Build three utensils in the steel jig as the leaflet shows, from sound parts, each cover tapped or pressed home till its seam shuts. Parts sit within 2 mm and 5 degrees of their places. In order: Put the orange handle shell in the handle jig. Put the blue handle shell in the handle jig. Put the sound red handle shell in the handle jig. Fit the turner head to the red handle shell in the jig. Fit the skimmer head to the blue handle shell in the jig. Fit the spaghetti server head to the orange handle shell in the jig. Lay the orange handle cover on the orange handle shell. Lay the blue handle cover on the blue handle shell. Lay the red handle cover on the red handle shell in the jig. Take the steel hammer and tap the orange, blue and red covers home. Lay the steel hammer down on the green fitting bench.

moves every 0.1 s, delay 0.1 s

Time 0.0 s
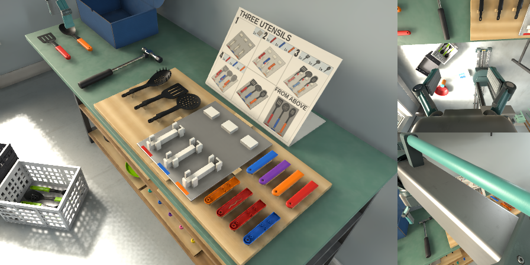C546 R399615478500600500563500422096e388567457

hold
B505500500
B517500500
B533500500
B548500500
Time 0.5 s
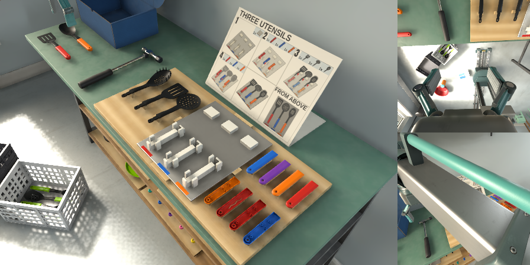C546 R402615480500600500563500422096e390567458

B556501500
B556501500
B550500500
B538500501
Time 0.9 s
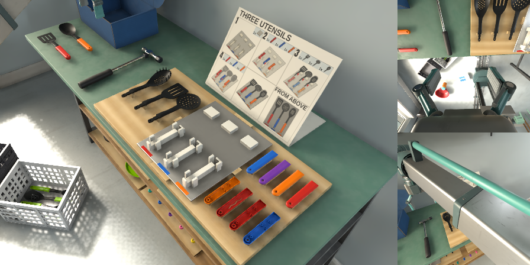C546 R419616495500600500563500422096e407567472

B522500501
hold
hold
hold
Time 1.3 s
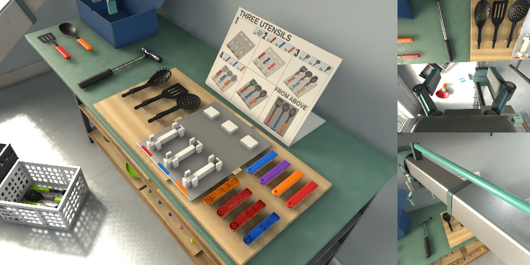C546 R425615500500600500563500422096e415567479

hold
hold
hold
hold
hold
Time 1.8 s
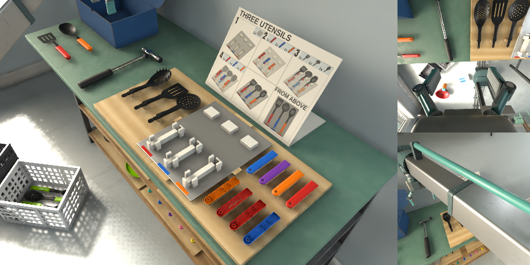C546 R425615500500600500563500422096e414567478

R508503490500500500460
R516507479500500500460
R527513464500500500460
R534516454500500500460
R539518447500500500460
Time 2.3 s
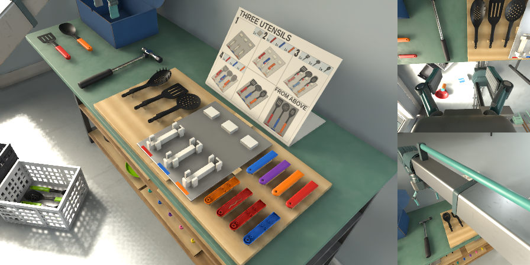C546 R429617494500600500563500422087e418568474

R542519444500500500461
R543520442
R543520442
R543520442
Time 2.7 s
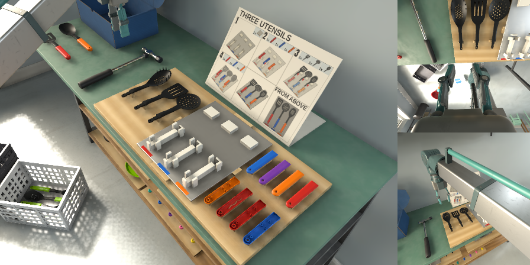C546 R442623477500600500563500422035e429574457

R543519442
R543519443
R542519443
R542520443
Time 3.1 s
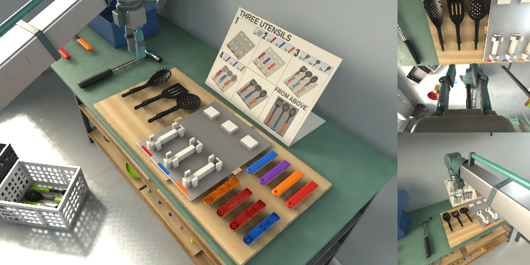C546 R456630458500600500563500422036e441580439

R542520442
R543520442
R543520442
R543519443
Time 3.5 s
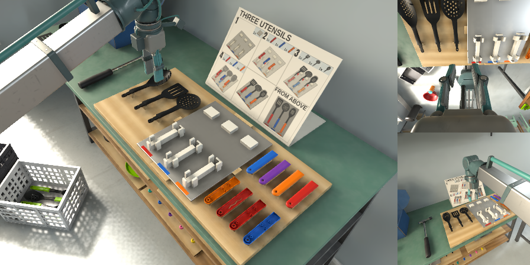C546 R469636439500600500563500422035e452586422

R543519443
R543519443
R543520442
R542520442
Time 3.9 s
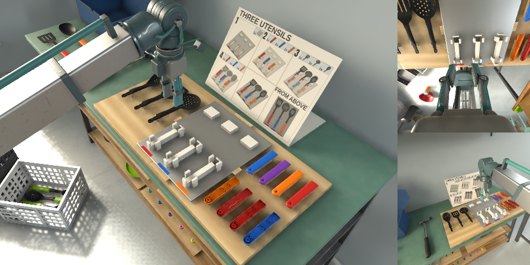C546 R483643420500600500563500422035e464592405

R542520442
R542520442
R543520443
R542523444
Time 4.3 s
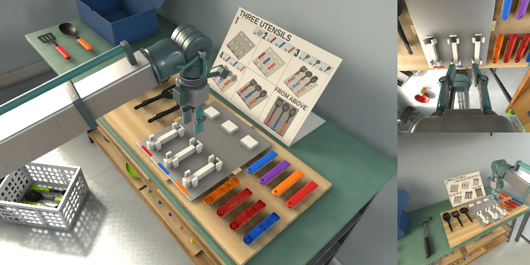C546 R497649401500600500563500422035e476597388

R540527446
R534537454
R527545464
R517546477
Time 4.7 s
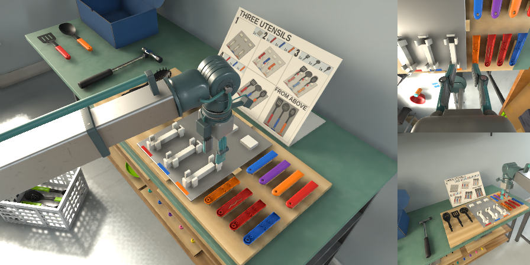C546 R510658383500600500563501422036e487605373

R510542487
R504531494
R501521497
R500513499
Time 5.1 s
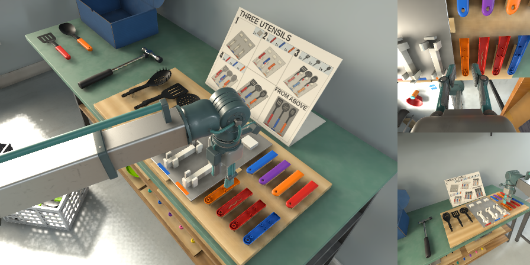C546 R514672377500600500563500422036e491617368

R500507500
hold
hold
hold
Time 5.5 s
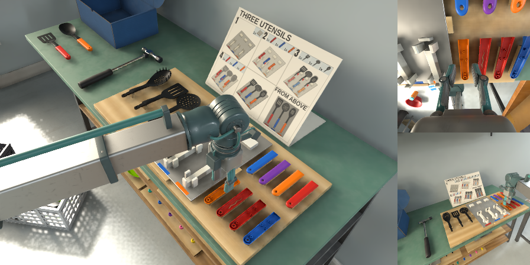C546 R514675376500600500563500422036e491620367

R500511500
R501521499
R501525499
R501521499
R500514500
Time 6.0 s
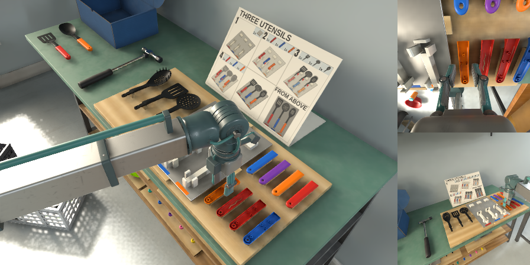C546 R515680376500600500563500422035e491624367

R500509500
hold
hold
hold
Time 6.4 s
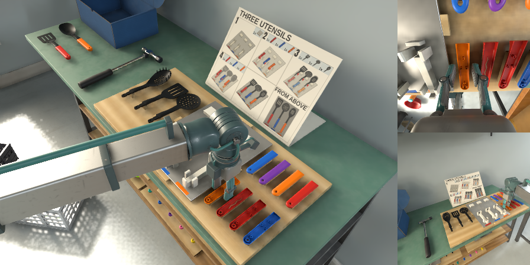C546 R515684376500600500563500422036e491628367

R499500500500500500465
hold
hold
R500500500
hold
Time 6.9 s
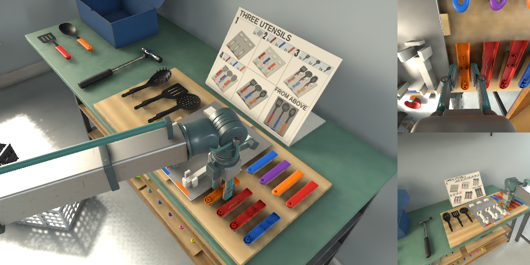C546 R514684376500600500563500422025e491628367

hold
hold
hold
R500489500
R499476501
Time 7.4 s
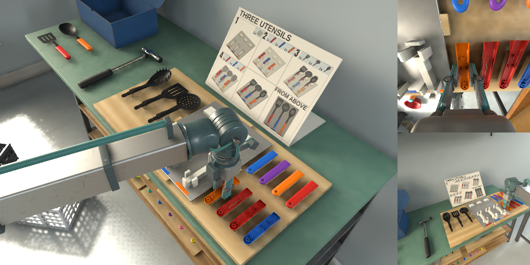C546 R514684376500600500563500422022e491628367

R494463508499500501500
R486458516498500502500
R476468528497500503500
R470483536497500503500
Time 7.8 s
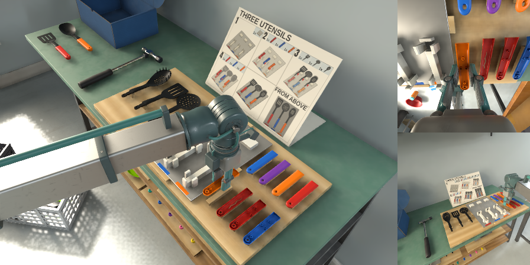C546 R513675378499600499563500422022e490620369

R470500535498500503500
R476510529
R485513517499500502500
R492513509
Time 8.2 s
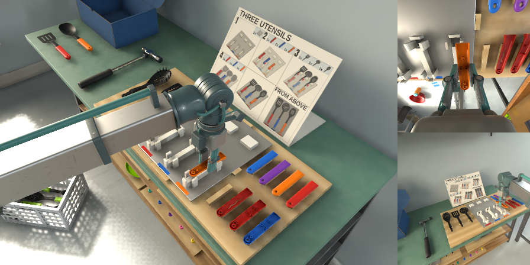C546 R504671389496600496563499422022e484617380

R497509504
R499506501
hold
hold
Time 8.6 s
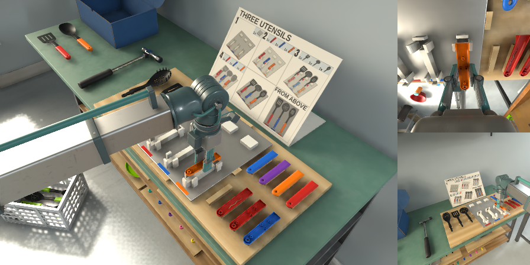C546 R502675392495600496563500422022e482620383

R501500500
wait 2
R500504500
R500508500
R500510500
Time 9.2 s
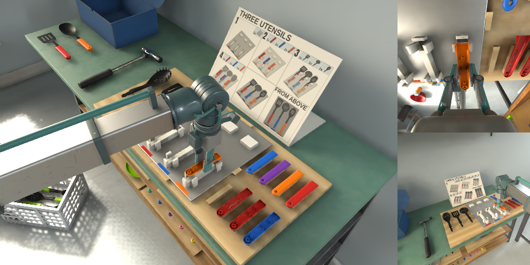C546 R502675392495600496563500422022e483620383

R500509500
hold
R501503501
R501503501502500498500
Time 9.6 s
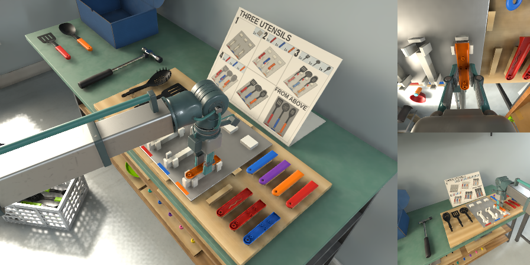C546 R502678392495600496563500422022e483623383

R501504500503500497500
R500505499503500496500
R500505500503500497500
hold
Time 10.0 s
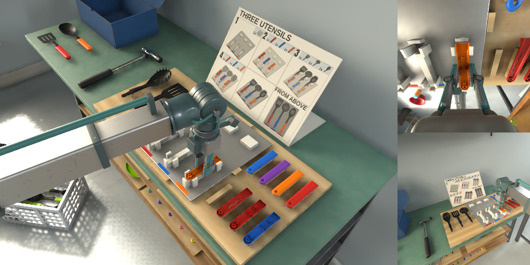C546 R502679392498600498563500422022e481624381

R500502500
hold
hold
R500500500500500499513
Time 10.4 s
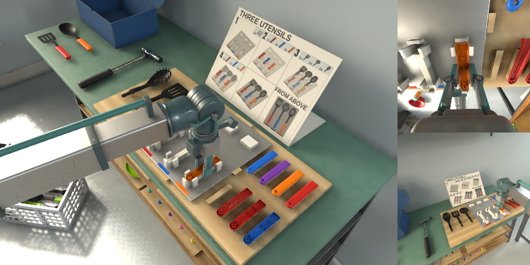C546 R502680392499600500563500422022e480625381

hold
hold
hold
hold
